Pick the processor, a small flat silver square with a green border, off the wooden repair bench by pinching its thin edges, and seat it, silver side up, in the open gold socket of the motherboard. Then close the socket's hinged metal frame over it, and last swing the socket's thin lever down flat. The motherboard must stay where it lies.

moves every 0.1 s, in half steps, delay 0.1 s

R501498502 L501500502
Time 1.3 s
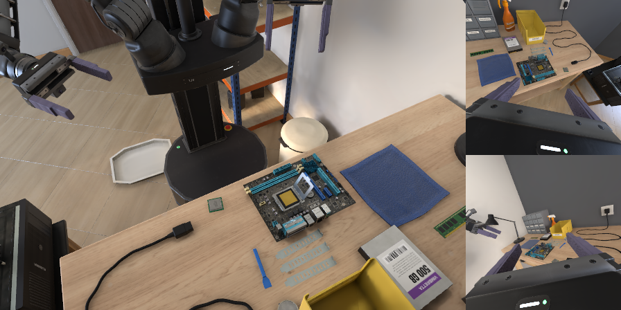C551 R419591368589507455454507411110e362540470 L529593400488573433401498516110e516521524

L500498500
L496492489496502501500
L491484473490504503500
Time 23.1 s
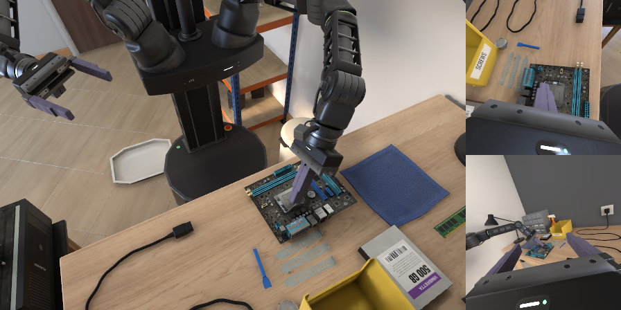C551 R419591368589507455454507411110e362540470 L525651334467585459460528588000e556588446

L508518506
L506516504
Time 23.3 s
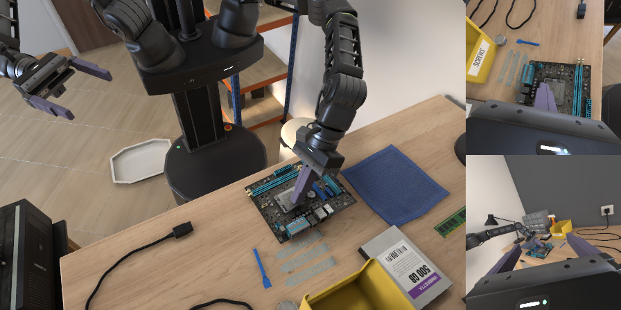C551 R419591368589507455454507411110e362540470 L527653334467585458460528588000e556589447

L503508503
hold
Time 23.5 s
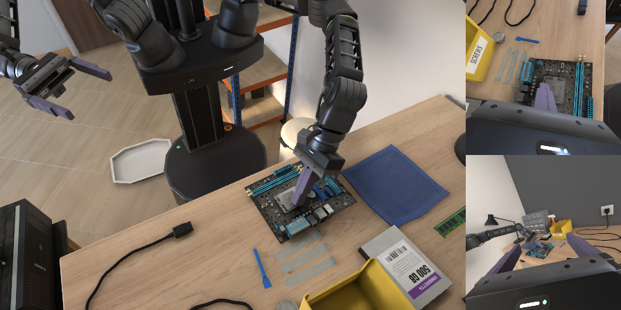C551 R419591368589507455454507411110e362540470 L527656335467585459460527588000e557590447

L499488503
L499474503500498500540
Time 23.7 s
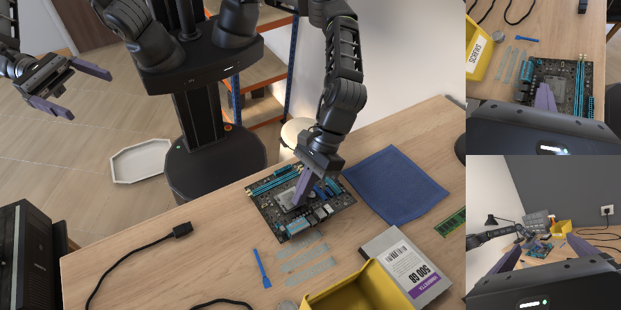C551 R419591368589507455454507411110e362540470 L527656335467585459460527588000e557590447

L499452511500490500540
L499436521500480500540
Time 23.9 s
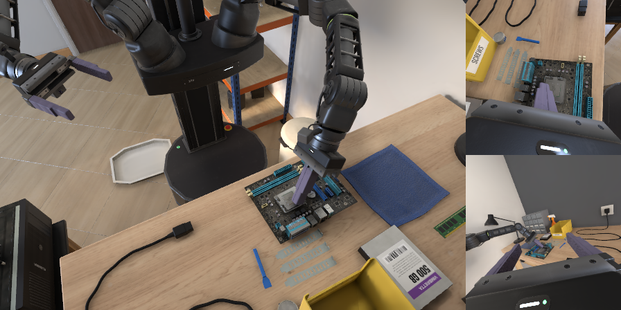C551 R419591368589507455454507411110e362540470 L527654334468585458460528587000e557589447

L497428541500472500540
L495430561500468500540
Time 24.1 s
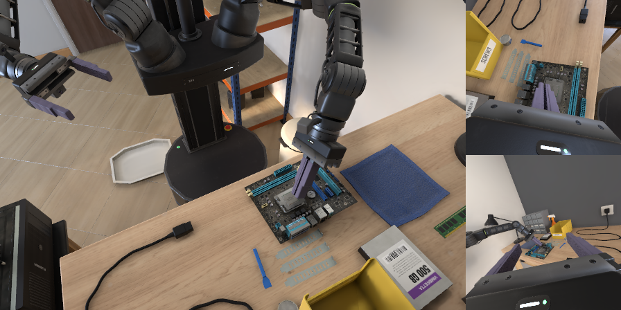C551 R419591368589507455454508411110e362540470 L527647336471585456453528584008e559583450

L493436574500470500540
L492448578500474500540e508410569
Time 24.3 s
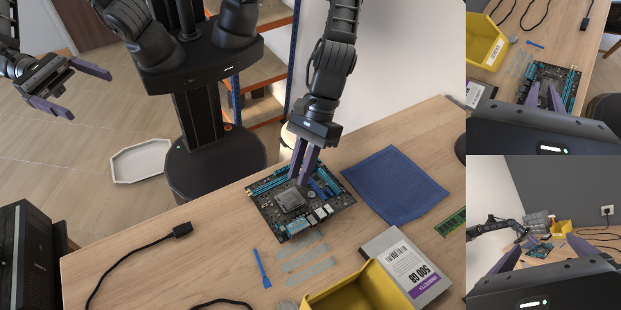C551 R419591368589507455455507411110e362540470 L527639343477585452443528577026e563573457

L493466563501480502540e500434552
L495482542501490502537
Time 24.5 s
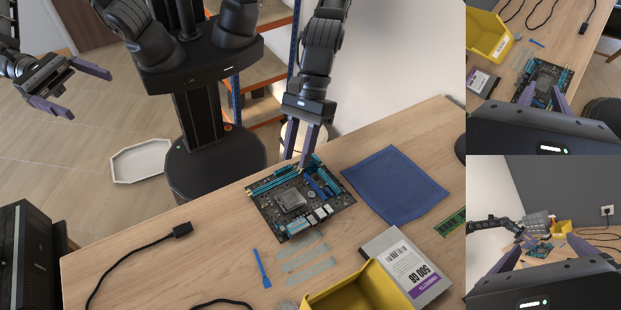C551 R419591368589507455455507411110e362540470 L526633351482585450436529571044e564563465

L496492520503496501500
hold
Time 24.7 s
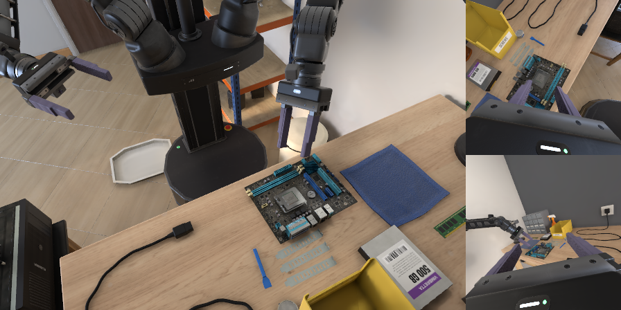C551 R419591368589507455454507411110e362540470 L525631356484585449432528568062e564559469

L500500500500500500500
L501500502
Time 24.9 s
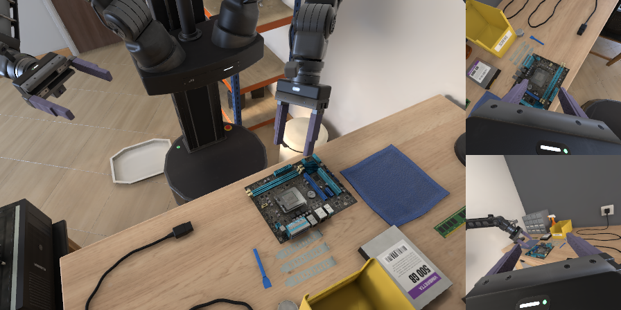C551 R419591368589507455454507411110e362540470 L525631357485585450432527568080e564558470

hold
hold
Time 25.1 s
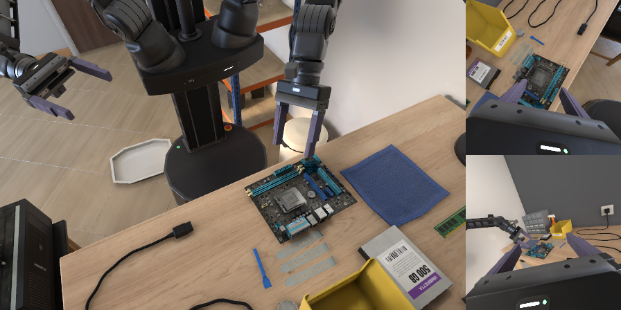C551 R419591368589507455454507411110e362540470 L525631357485585450432528568081e564558469

hold
hold
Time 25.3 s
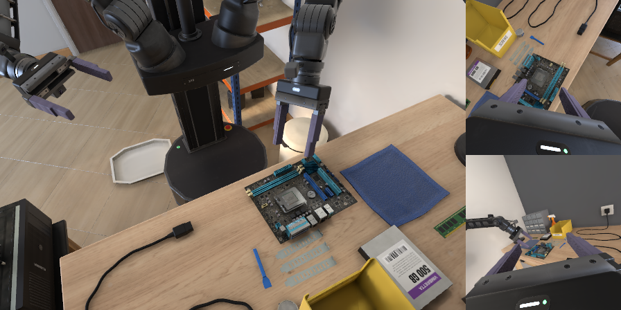C551 R419591368589507455454507411110e362540470 L525631357485585450432528568081e564558470

hold
hold
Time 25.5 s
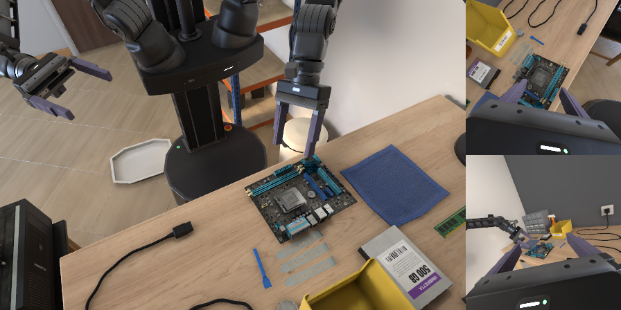C551 R419591368589507455454507411110e362540470 L525631357485585450432528568081e564558470

hold
hold
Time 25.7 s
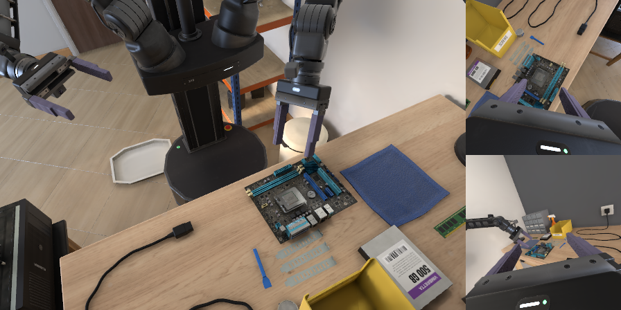C551 R419591368589507455454507411110e362540470 L525631357485585450432528568081e564558470

done
